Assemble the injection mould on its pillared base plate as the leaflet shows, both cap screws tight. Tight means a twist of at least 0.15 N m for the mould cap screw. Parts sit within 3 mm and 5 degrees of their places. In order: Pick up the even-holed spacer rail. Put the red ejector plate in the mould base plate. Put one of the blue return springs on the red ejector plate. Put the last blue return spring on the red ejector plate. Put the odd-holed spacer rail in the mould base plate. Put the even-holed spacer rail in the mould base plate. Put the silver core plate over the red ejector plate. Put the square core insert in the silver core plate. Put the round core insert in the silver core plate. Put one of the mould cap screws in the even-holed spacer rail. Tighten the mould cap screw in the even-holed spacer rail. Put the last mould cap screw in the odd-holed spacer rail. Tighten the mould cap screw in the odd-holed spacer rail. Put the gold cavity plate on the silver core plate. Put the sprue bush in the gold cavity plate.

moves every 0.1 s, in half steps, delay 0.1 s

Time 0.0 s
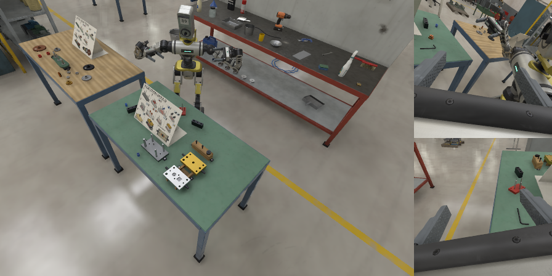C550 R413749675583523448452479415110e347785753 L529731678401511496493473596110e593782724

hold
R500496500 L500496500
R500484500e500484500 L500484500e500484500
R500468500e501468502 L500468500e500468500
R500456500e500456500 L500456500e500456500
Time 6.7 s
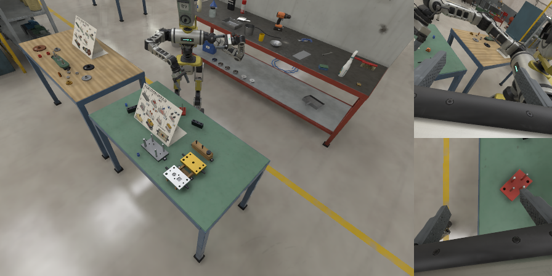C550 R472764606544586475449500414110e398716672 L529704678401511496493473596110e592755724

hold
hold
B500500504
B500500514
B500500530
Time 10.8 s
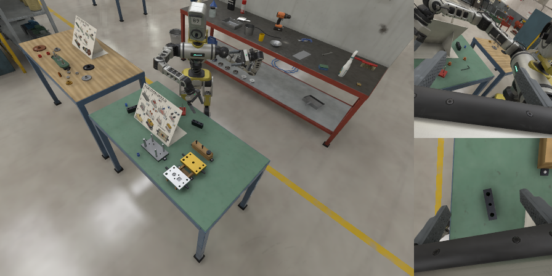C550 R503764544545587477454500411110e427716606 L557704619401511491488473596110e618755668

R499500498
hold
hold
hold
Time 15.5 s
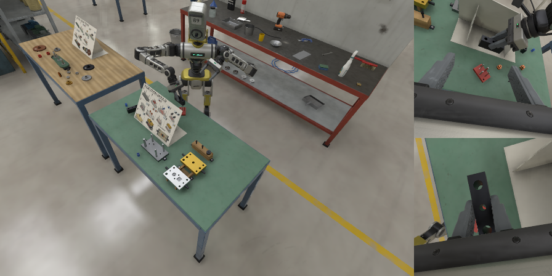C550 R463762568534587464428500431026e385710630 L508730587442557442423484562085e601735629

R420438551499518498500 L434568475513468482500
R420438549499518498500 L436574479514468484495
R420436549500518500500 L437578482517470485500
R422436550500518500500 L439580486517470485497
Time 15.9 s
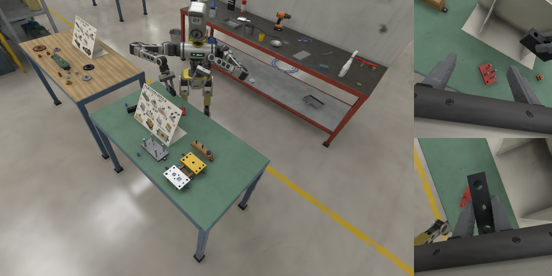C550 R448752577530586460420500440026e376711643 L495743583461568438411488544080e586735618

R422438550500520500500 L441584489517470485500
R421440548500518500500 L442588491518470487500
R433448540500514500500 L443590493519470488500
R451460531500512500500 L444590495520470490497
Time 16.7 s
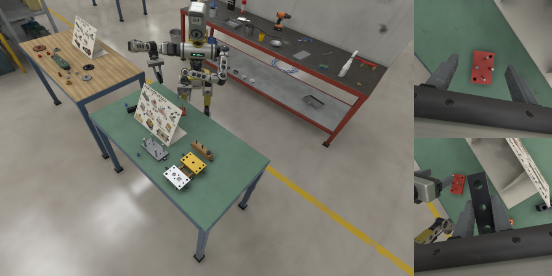C550 R426736591523587456411500454026e368717662 L471783579501589454400500497074e541745612

R501496502497500499500 L487528500506492499500
hold
hold
hold
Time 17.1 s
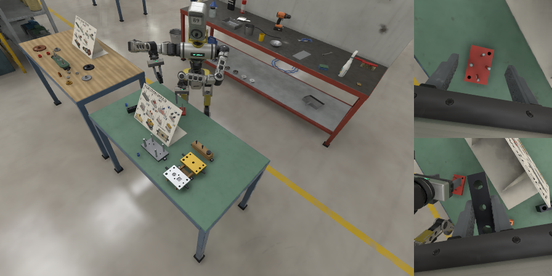C550 R427736591523586455411500454026e367717663 L469786579503590456400501493074e538746612

L500518500
L498540501
L501556502
L501560502
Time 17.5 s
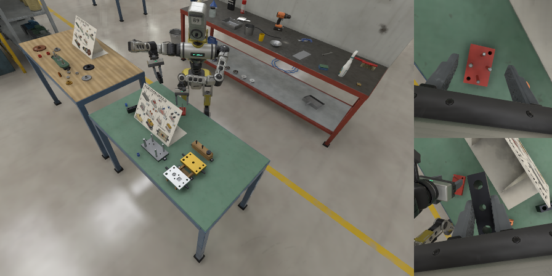C550 R427736591523586455411500454026e367717663 L469794579503590456400500494074e538750613

L502552499
L500540500
L500520500
hold
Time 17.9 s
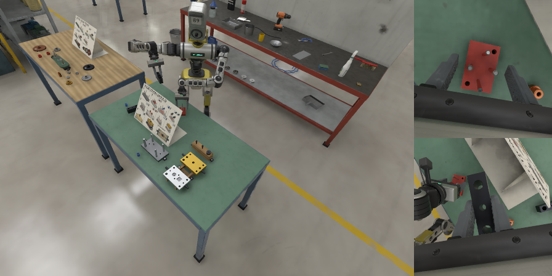C550 R427736591523586455411500454026e367717663 L469802579503590456400500494074e539753614

hold
L501500502501500502460
L501500502501500502460
L500500500500500500475
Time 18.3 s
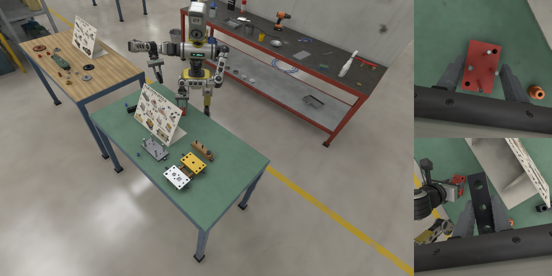C550 R427736591523586455411500454026e367717663 L469802579502590457400500494043e539754615

L500498500
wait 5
L500496500
hold
hold
L501474502
L504448503500504500500
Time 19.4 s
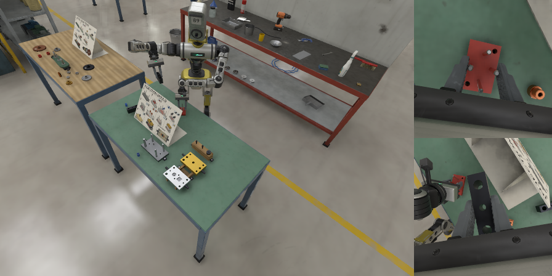C550 R427736591523586455411500454026e367717663 L469802579503590457400500494044e539754615

L513424504498512501500
L527412509498520501500
L537406511500528500500
L542406512500532500500
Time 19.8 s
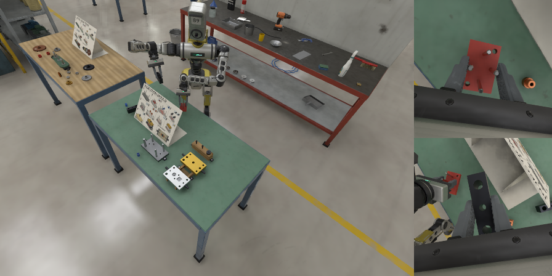C550 R426736591523586455411500454026e367717663 L472789580499590456400500502044e544748612

L545410513500532500500
L542414512500532500500
L534430510500526500500
L524448508498518501500
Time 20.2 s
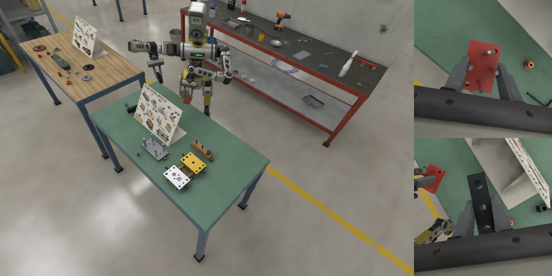C550 R427736591523586455411500454026e367717663 L482768583487590459404499528044e559738610

L513472504497510499500
hold
hold
hold
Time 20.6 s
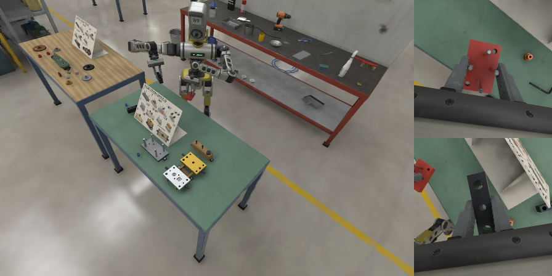C550 R427736591523586455411500454026e367717663 L484764583485590459406500534044e561736610

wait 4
B501500502
B503500509
B505500520
R502496499 L503498501 B509500530
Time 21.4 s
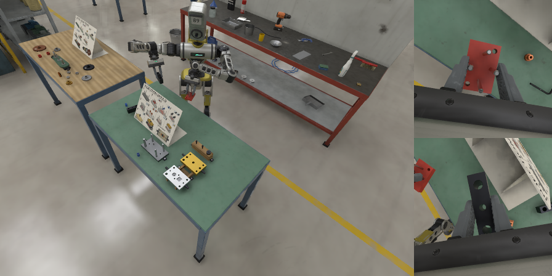C550 R427736590524586456412500453026e368717661 L485764583486590458405500533044e562736610

B512500540
B515501549
L503496501 B517501557
R503494501 B519501563
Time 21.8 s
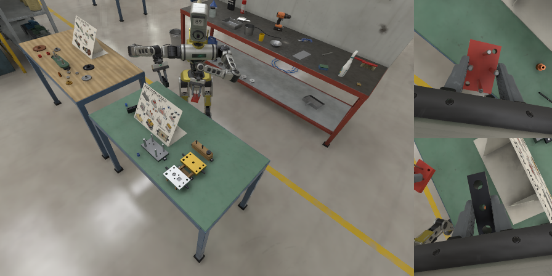C550 R440736578529586459417500444026e373717642 L498764578491590457402500522044e571736614

B521501569
R501496502 B522502575
B523502579
B524502580
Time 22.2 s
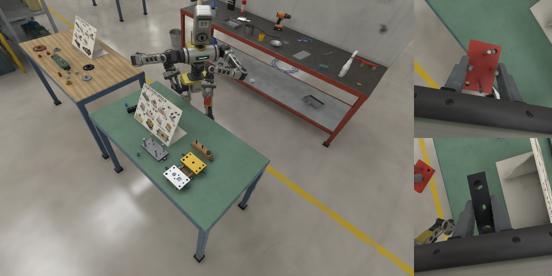C550 R466736560536586465431500428026e387717609 L523764572499590456400500501044e587736622

L501496502 B524502581
B524502581
B523502579
B523501575
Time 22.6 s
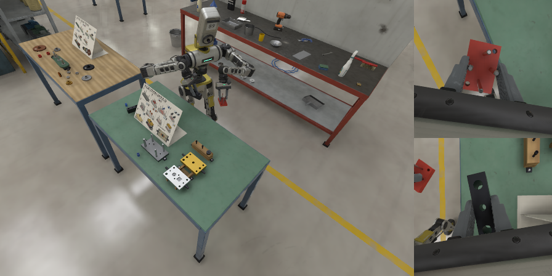C550 R501736547544587475450500413026e412717576 L553764572510590457403500477044e603736636

R499494503 B521501571
B519501565
B517501558
B515501550
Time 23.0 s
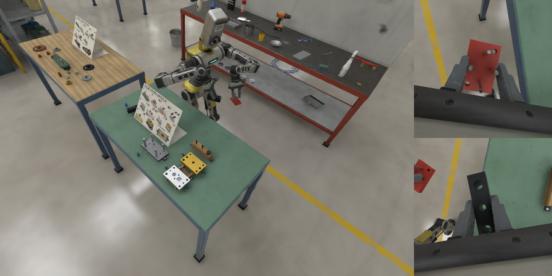C550 R533736543548587485470500405026e441717552 L579764579519590460410500457044e614736652

B513501542
R496496502 B510500532
R495494503 L496496502 B507500522
R494494501 L496496500500500500500 B503500512
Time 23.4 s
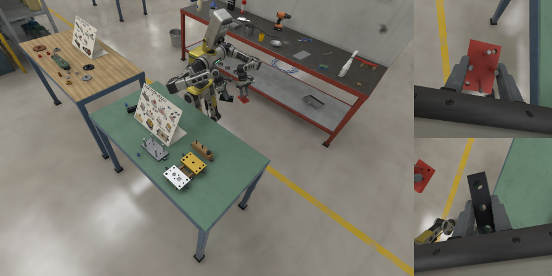C550 R553736544549587491482500402026e460717540 L594764585524590463416500446044e620736662

R494494501 B502500504
B505500500
B511500499
B517500500
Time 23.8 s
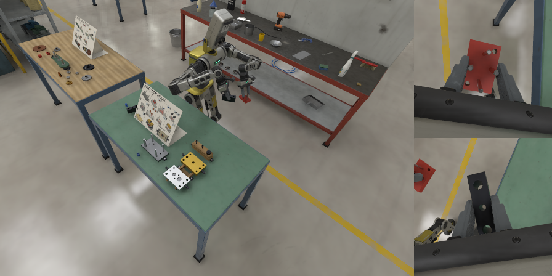C550 R556736544550586492484500401026e464717539 L596764586524590464417500444044e621736663

B523500500
L500496500 B529500500
B534500500
B539500500
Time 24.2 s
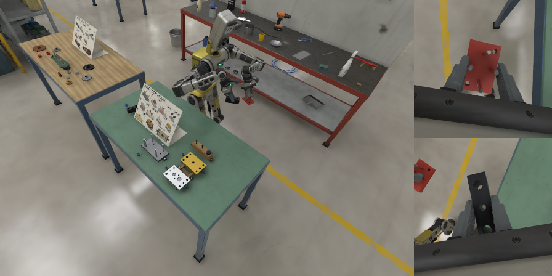C550 R564736539550586492484500401026e471717534 L604764580524590464417500444044e628736658

B544500500
R500496500 B549500500
B553500499
B557500499
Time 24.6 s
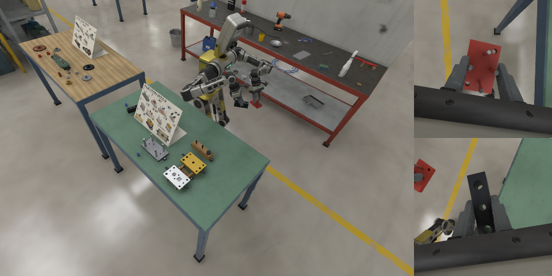C550 R579736528550586492484500401026e486717523 L619764570524590464417500444044e644736647

B561500500
B564500500
B567500500
B569500499
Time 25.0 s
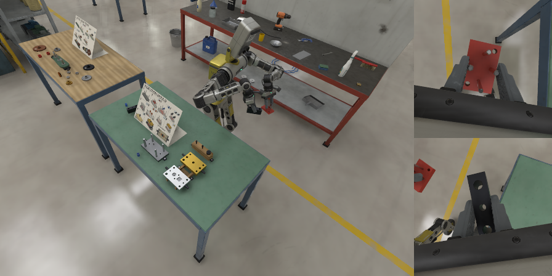C550 R601736513550586492484500401026e508717509 L641764555524590464417500444044e665736633

B572500499
B573500499
B574500500
B574500500
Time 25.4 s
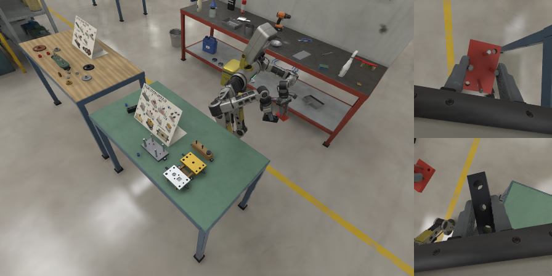C550 R629736494550586492484500401026e539717487 L669764536524590464417500444044e697736611

B575500500
B575500499
B574500499
B573500499
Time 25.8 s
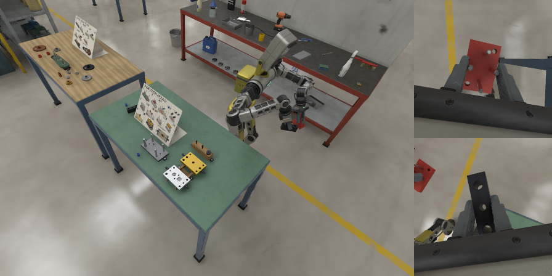C550 R652736478550586492484500401026e559717473 L692764520524590464417500445044e717736597

B571500500
B569500500
B566500500
B563500499
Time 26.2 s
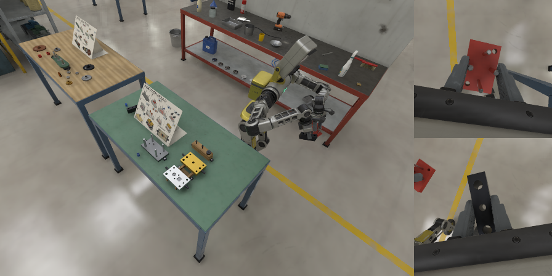C550 R678736460550587492484500401026e585717456 L718764502524590464417500445044e742736580

B559500499
B556500500
B552500500
B547500500
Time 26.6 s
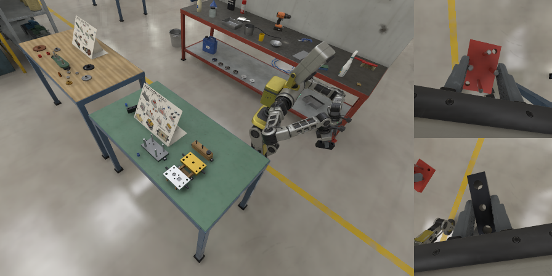C550 R701736444550586492484500401026e610717438 L741764486524590464417500445044e768736562

B542500499
B538500500
B533500500
B527500500
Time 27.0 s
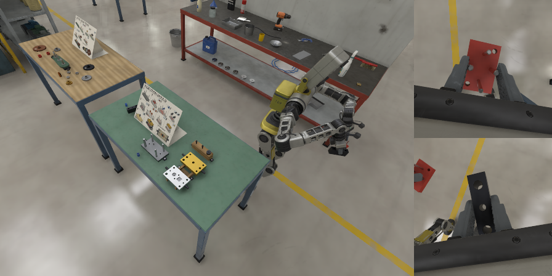C550 R714736435550586492483500401026e621717431 L754764477524590464417500445044e779736554

B521500500
B515499500
B510499500
hold
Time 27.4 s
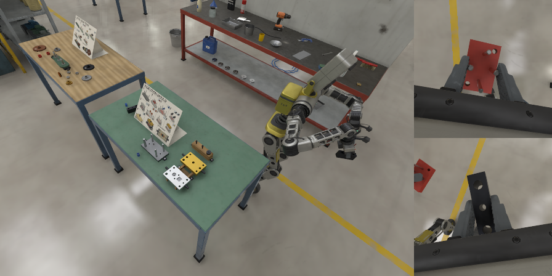C550 R722736429549587492483500401026e630717425 L763764471524590464417500445044e788736548

B503501496
B505501491
B510500484
B515499478
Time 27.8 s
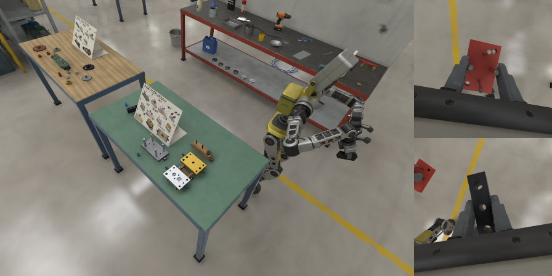C550 R722736428549586491482500402026e629717425 L763764469523590463416500446044e790736544

B520499472
R498496501 L498496501 B524499466
R498496501 L498496501 B528499459
B532499454
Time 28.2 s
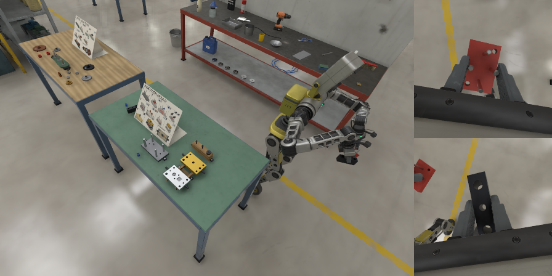C550 R719736420549586487474500403026e626717425 L763764458521590461412500453044e795736533

B535499449
B538498443
R498496501 B541497438
L497496499 B544497434
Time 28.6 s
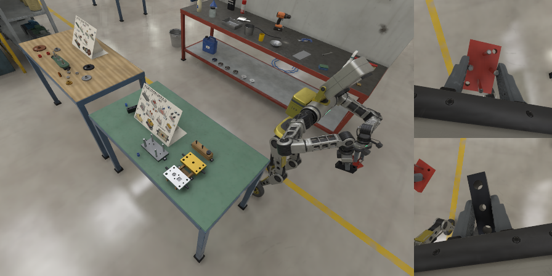C550 R711736407546586480460500408026e620717425 L760764437514590459406500467044e803736506

B547497430
B550497427
B552497423
R498496501 B554496420
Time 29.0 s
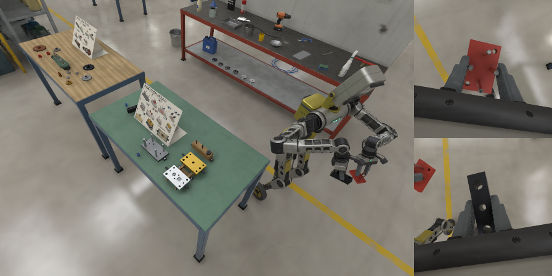C550 R695736389540586470440500420026e609717429 L750764407504590457401500490044e807736458

B555496418
L499496503500502500500 B556496417
L499496503 B557495415
R499496503 B558495414
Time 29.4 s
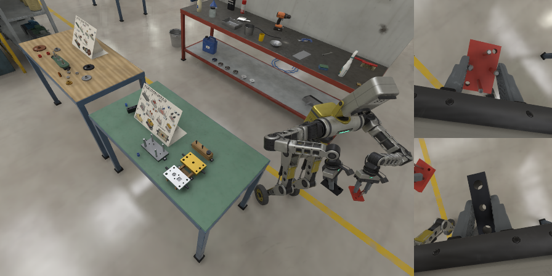C550 R674736374532586461422500437026e601718434 L732764378493590457401500515044e800736414

B558495414
B558496414
B557496415
B556496416
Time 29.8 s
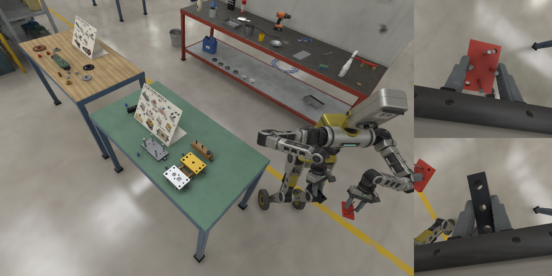C550 R652736366522586455410500457026e595718440 L709764357484590460407500537044e787736381

B555495418
B554496419
B553496422
B551497425
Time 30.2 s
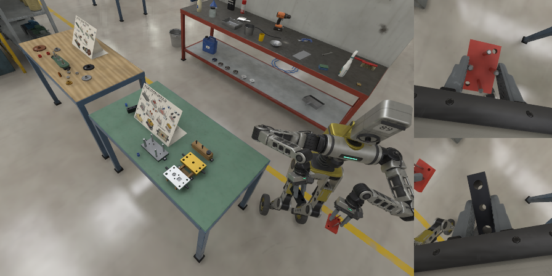C550 R627736363510586451402500480026e590718448 L680764340474590465419500559044e761736344

B548497429
B545497433
B542497437
B539498442
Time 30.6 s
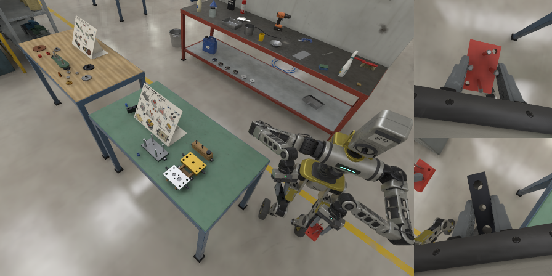C550 R602736366498586450400500504026e587718458 L649764331467590472435500576044e725736314

L503496501 B536499447
R503494501 B533499452
B529499457
B524499463
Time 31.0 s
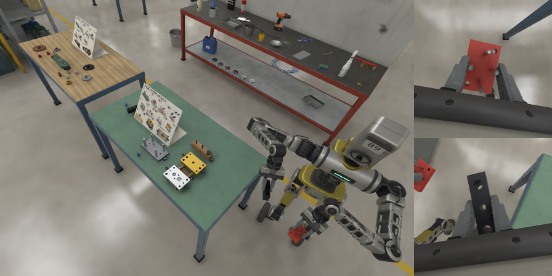C550 R587736370490586451402500519026e586717464 L628764329463590477448500585044e702736300

R503496501 B520499470
B516500476
B512500482
L504496498 B508500489
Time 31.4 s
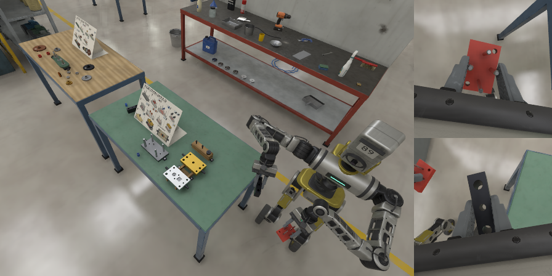C550 R579736374486586452404500528026e586717467 L616764329461590481455500590044e689736295

R503494501 L504494500 B504500495
L503494501501498502500 B504500499
B508500500
B516500500
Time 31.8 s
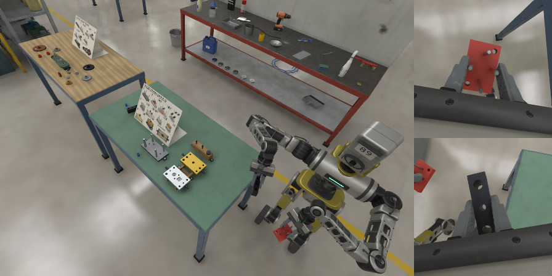C550 R578736374485586452404500529026e585717466 L614764329461590481456499590044e687736294

B524500500
B531500500
L502498499 B537500500
B543500500
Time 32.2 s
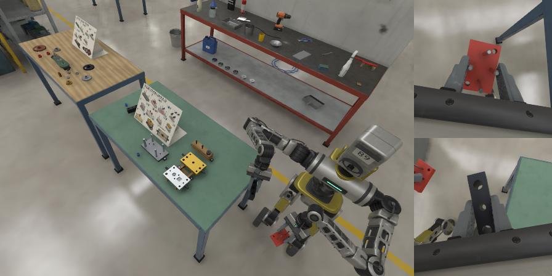C550 R572736367485586452404500529026e579717460 L608764322461590481456499590044e681736287

B549500499
B554500499
B558500500
B562500500
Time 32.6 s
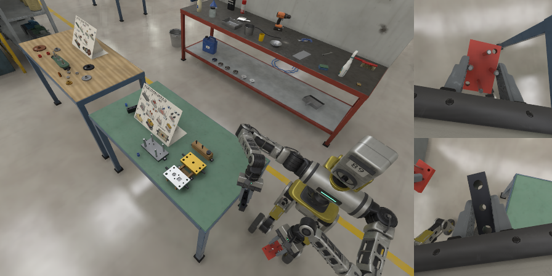C550 R556736350485586452404500529026e562717440 L592764305461590481456499590044e663736267

B566500500
B569500499
B571500499
B572500499
